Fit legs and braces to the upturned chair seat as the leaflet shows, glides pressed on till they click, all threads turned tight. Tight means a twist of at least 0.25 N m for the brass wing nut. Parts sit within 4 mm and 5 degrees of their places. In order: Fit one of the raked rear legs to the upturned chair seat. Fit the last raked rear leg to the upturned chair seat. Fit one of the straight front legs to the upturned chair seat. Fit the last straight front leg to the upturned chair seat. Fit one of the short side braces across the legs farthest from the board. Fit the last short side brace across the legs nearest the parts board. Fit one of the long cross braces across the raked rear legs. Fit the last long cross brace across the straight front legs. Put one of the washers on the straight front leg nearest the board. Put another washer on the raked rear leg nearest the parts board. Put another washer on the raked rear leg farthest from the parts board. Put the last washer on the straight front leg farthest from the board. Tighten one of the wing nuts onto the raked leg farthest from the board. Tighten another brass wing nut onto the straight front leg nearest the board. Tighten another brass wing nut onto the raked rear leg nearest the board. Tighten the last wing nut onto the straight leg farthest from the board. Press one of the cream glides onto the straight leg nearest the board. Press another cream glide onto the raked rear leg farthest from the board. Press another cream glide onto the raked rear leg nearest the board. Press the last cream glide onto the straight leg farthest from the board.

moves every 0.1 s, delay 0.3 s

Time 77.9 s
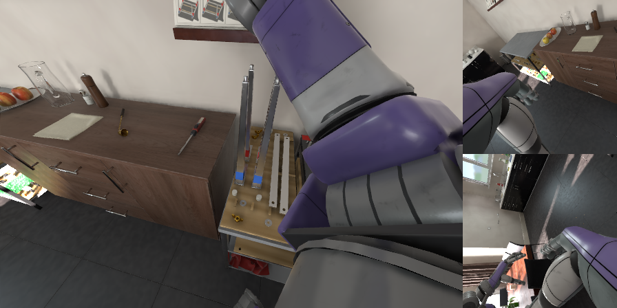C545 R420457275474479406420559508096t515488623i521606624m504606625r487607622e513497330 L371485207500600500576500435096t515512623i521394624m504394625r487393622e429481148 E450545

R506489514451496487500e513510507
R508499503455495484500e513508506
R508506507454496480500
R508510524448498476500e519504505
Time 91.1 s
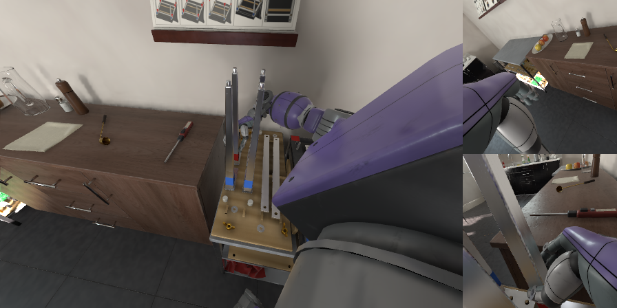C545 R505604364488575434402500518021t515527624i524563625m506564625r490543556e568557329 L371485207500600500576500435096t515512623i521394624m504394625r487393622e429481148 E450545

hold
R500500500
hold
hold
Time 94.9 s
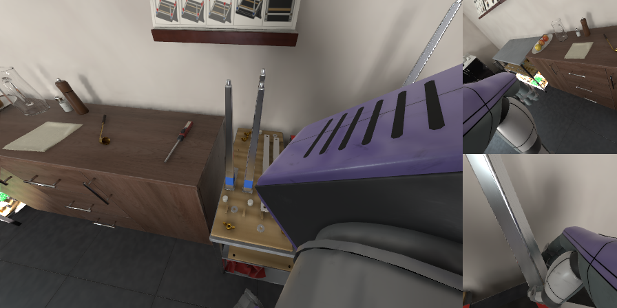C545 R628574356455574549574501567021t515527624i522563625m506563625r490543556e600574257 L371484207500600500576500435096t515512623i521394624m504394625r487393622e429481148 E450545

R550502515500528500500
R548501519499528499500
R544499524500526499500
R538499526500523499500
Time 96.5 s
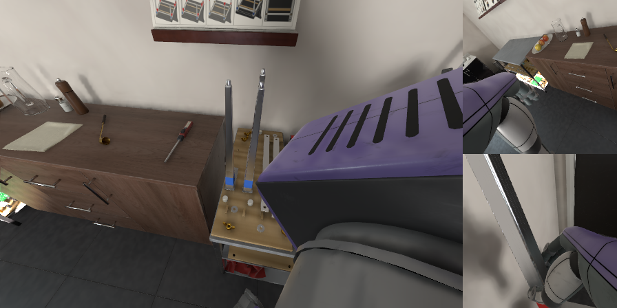C545 R679577375512575565598500481021t514527624i522563625m506563625r490543556e603561290 L371484207500600500576500435096t515512623i521394624m504394625r487393622e429481148 E450545

R491503501501501499500
R491504502
R491504502
R495502501
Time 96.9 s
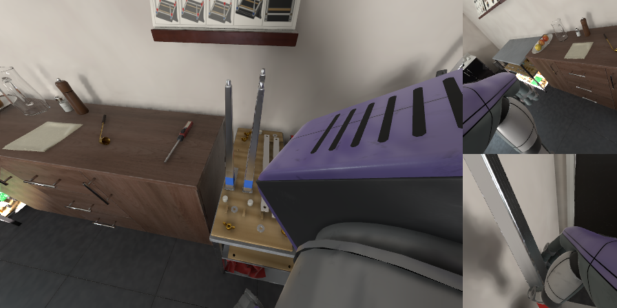C545 R676578376512575565598500481021t514527624i522563625m506563625r490543556e602563290 L371484207500600500576500435096t515512623i521394624m504394625r487393622e429481148 E450545

R498501499
hold
R500499499
hold
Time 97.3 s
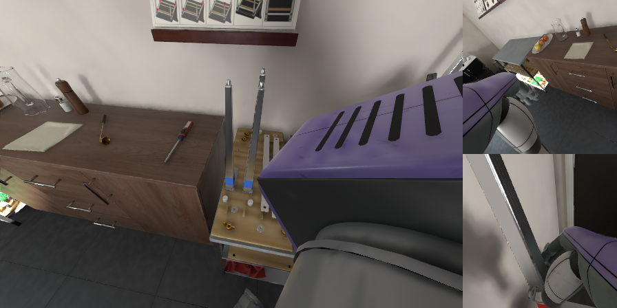C545 R673580376513574566598500480021t514527624i522563625m506563625r490543556e601565289 L371484207500600500576500435096t515512623i521394624m504394625r487393622e429481148 E450545

hold
hold
hold
R500499500
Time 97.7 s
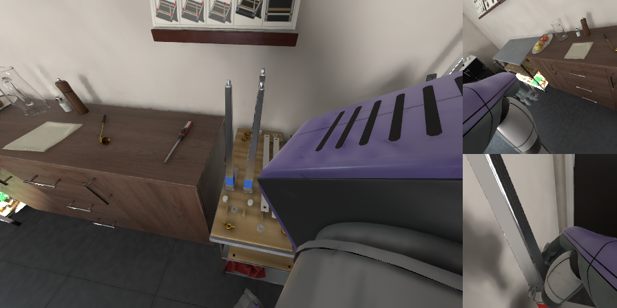C545 R673580376513574566598500481021t514527624i522563625m506563625r490543556e601565289 L371484207500600500576500435096t515512623i521394624m504394625r487393622e429481148 E450545

R500500501499500501500
R500501501
R500502500
R500503499
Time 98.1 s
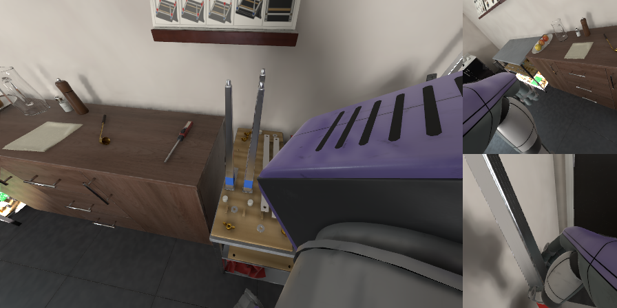C545 R673580376513574566598500481021t514527624i522563625m506563625r490543556e601565289 L371484207500600500576500435096t515512623i521394624m504394625r487393622e429481148 E450545

R500502499
R500501500
R500501500
R500502500
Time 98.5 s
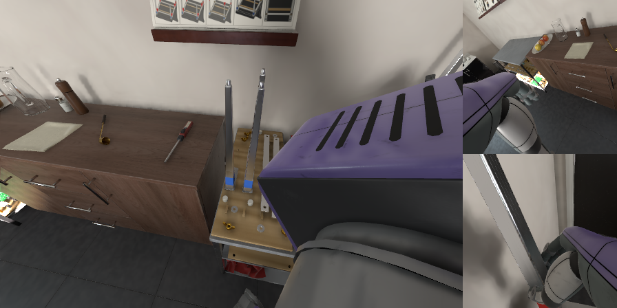C545 R673582377513575565598501481021t514527624i522563625m506563625r490543556e601565289 L371484207500600500576500435096t515512623i521394624m504394625r487393622e429481148 E450545

R500502499
R500501499
hold
hold
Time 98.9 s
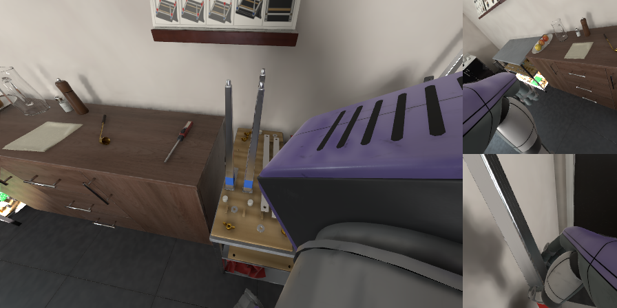C545 R673583377513575565598500481021t514527624i522563625m506563625r490543556e601565289 L371484207500600500576500435096t515512623i521394624m504394625r487393622e429481148 E450545

R499500499
R499502499
R499503499t503531489i499484494
R499504499
R500504499
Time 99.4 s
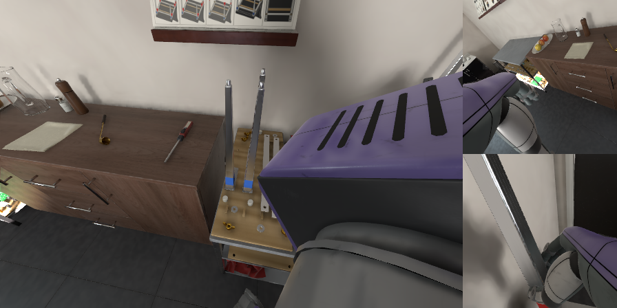C545 R673583377513575565598500481021t514527624i522563625m506563625r490543556e601566289 L371484207500600500576500435096t515512623i521394624m504394625r487393622e429481148 E450545

R500504499
R500504500
R500505500
R500505500
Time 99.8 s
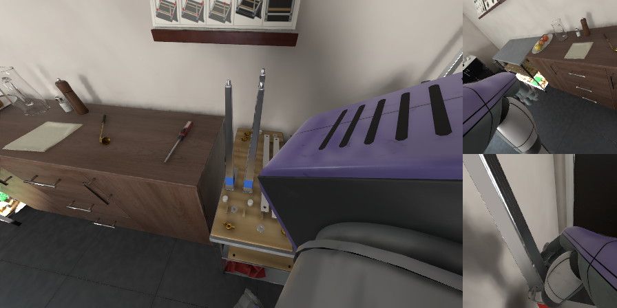C545 R673586376513575565598500481021t514527624i524563625m506563625r490543556e600567289 L371484207500600500576500435096t515512623i521394624m504394625r487393622e429481148 E450545

R500504499
R500504499500499499500
R500504499
R500504499
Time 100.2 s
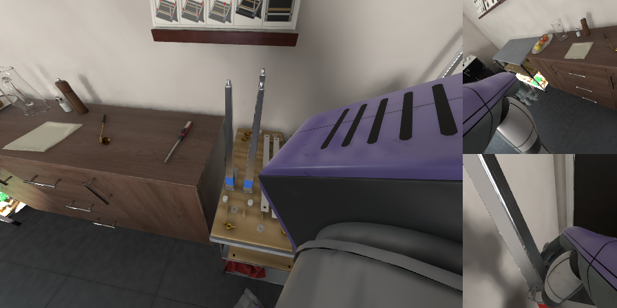C545 R673588376512575565598501480021t514527624i524563625m506563625r490543556e600568289 L371484207500600500576500435096t515512623i521394624m504394625r487393622e429481148 E450545

R500503499
R500503499
R500504500
R500505500
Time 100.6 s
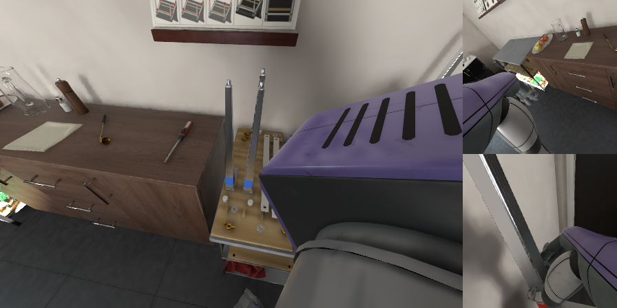C545 R673590376512575565598500481021t514527624i524563625m506563625r490543556e599569289 L371484207500600500576500435096t515512623i521394624m504394625r487393622e429481148 E450545

R500499500
hold
hold
hold
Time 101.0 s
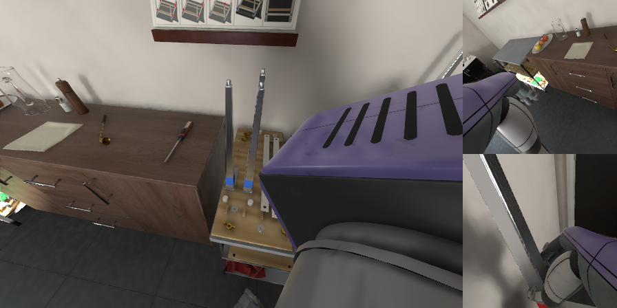C545 R673591377513574566598500481021t515527624i524563625m506563625r490543556e599569289 L371485207500600500576500435096t515512623i521394624m504394625r487393622e429481148 E450545

hold
hold
R499502499t502523492i498489496m500489495
R499504498t500507499i499497499m500497499
R499505497t500499500i500501500m500501500
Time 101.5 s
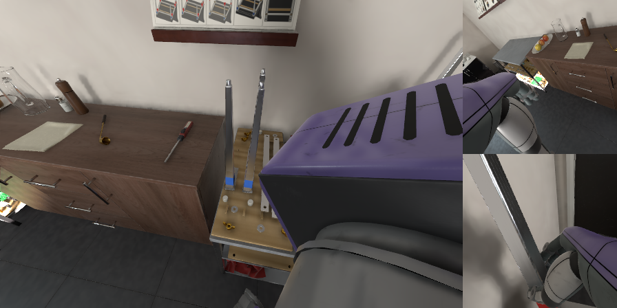C545 R673590376512575565598500481021t515527624i524563625m506563625r490543556e599569289 L371485207500600500576500435096t515512623i521394624m504394625r487393622e429481148 E450545

R500506496t499498500i500501500
R499505494t499498500i500501500m500501500
R498500491t499498500i500502500m500502500
R497493484t500495500i500506500m500506500r500499502
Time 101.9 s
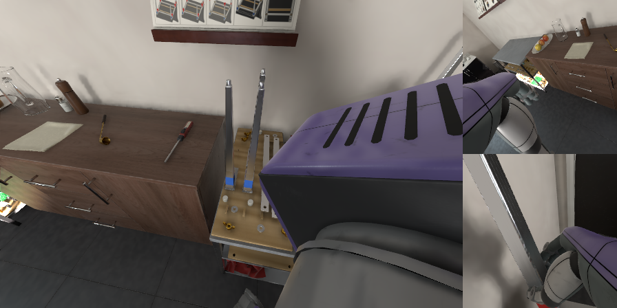C545 R673591376513574566598499482024t516526625i524565625m506565626r490543556e599569288 L371485207500600500576500435096t515512623i521394624m504394625r487393622e429481148 E450545

R494488479t500493500i500510500m500510500r500499505
R486494479500494500500t500495500i500507500m500507500r500497506
R476502484500487500500r500498506
R464507489500480500500r500499505
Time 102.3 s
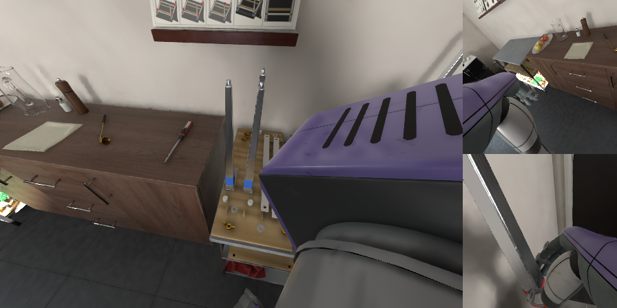C545 R672591372513575565598500481030t515523625i524568625m506568626r490543556e599572284 L371484207500600500576500435096t515512623i521394624m504394625r487393622e429481148 E450545

R455508493500474500500
R448507496501471500500
R446505500501470501500t500501500r500500501
R445503503500470501500e503496476
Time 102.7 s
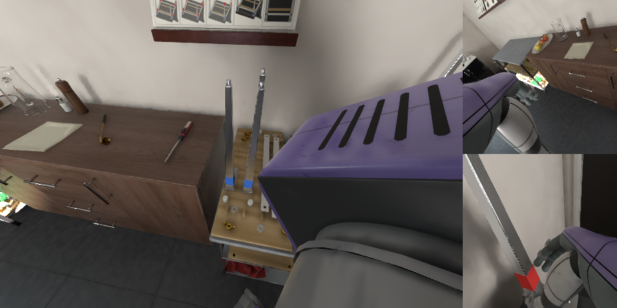C545 R662590365503575567600499497042t515518625i524575625m506575626r490540564e598577272 L371484207500600500576500435096t515512623i521394624m504394625r487393622e429481148 E450545

R444501505500470501500
R443500507501470501500
R442498508501469501500
R443498509500470501500
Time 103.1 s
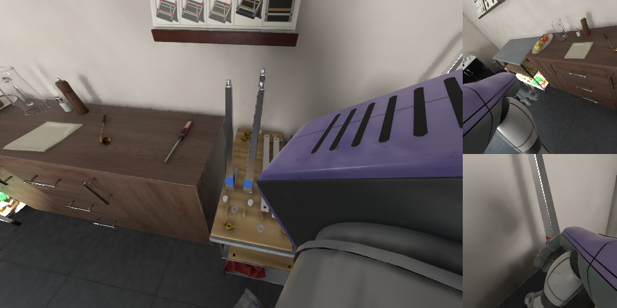C545 R639592364476574562593499538042t515518625i524575625m506575626r490540566e597579259 L371484207500600500576500435096t515512623i521394624m504394625r487393622e429481148 E450545

R442497510500469501500
R443497511501470500500
R443496511501470500500
R445496511500470501500
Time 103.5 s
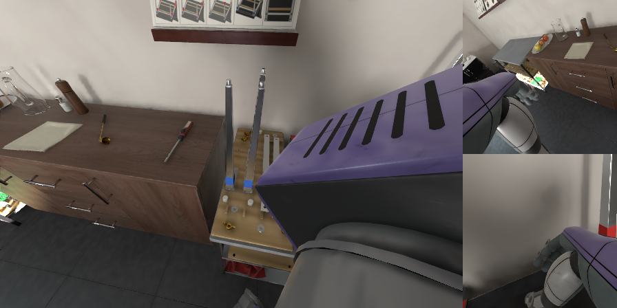C545 R614592367452574547569499573041t515519625i524575625m506575626r490540566e599576257 L371484207500600500576500435096t515512623i521394624m504394625r487393622e429481148 E450545

R444496512500469501500
R445497512500470501500
R447498512500471500500
R448498511500470500500
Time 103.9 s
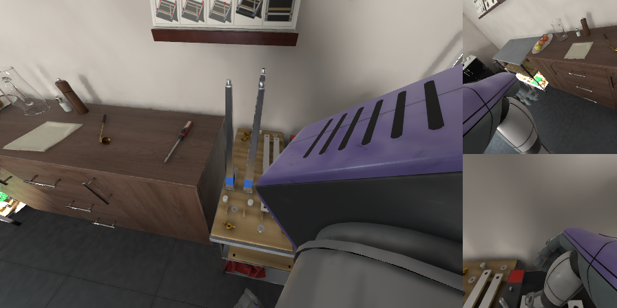C545 R590591370437574523533499595041t515519625i524575625m506575626r490540566e601574265 L371484207500600500576500435096t515512623i521394624m504394625r487393622e429481148 E450545

R450499510500470500500
R451499509500471500500
R453500509500471500500
R454502508500471500500
